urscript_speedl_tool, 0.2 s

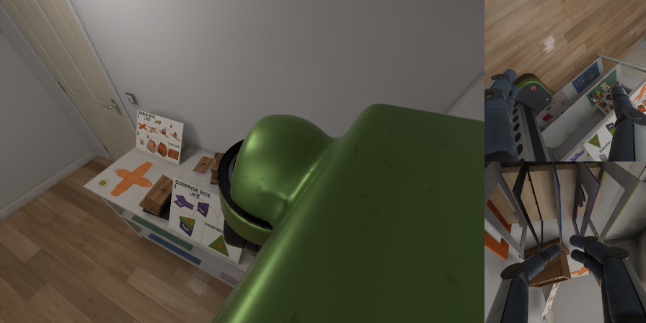R 61 813 653, -53 85 6, -32 -14 -94, 14, tips 0 -16 145, 12 15 146, -12 15 146. L -545 790 -489, -22 86 46, -44 -50 75, 126, tips 0 75 145, 12 -74 147, -12 -74 147. Base. Head -67 46. Camera 1816, 0 72 70, 100 0 0

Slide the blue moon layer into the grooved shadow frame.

speedl(in_tool([0.015, 0.004, 0.001, 0.02, 0.00, 0.04]), a=5) # right
rq_move(228) # right
set_thumb([0.000, 0.000, 0.000]) # right
set_index([0.000, 0.000, 0.000]) # right
set_middle([0.000, 0.000, 0.000]) # right
speedl(in_tool([0.000, 0.000, 0.000, 0.00, 0.00, 0.00]), a=5) # left
rq_move(0) # left
set_thumb([0.000, 0.000, 0.000]) # left
set_index([0.000, 0.000, 0.000]) # left
set_middle([0.000, 0.000, 0.000]) # left
set_base([0.000, 0.000, 0.00])
set_head([0.00, 0.00])
